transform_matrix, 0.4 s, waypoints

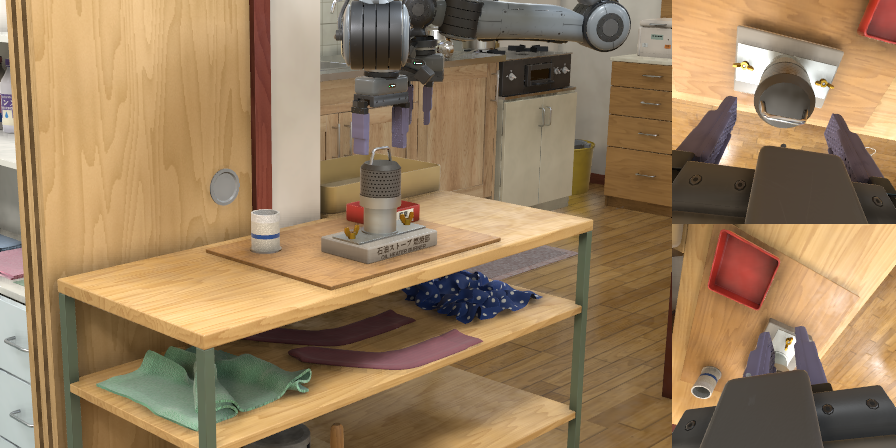R 215 -80 228, 0 0 -100, -82 -58 0, 24. L 161 91 204, 0 0 -100, 0 -100 0, 94. Base. Camera -1145 1604 547, 66 -71 -24, -73 -68 0
right matrix: 0.576 -0.817 0.003 0.215 -0.817 -0.576 -0.003 -0.080 0.004 -0.001 -1.000 0.228; gripper: 0.024
left matrix: 1.000 0.001 0.001 0.161 0.001 -1.000 0.004 0.091 0.001 -0.004 -1.000 0.204; gripper: 0.094
base: 0.000 0.000 0.000

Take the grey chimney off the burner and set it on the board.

left matrix: 1.000 0.000 0.000 0.161 0.000 -1.000 0.000 0.090 0.000 0.000 -1.000 0.155
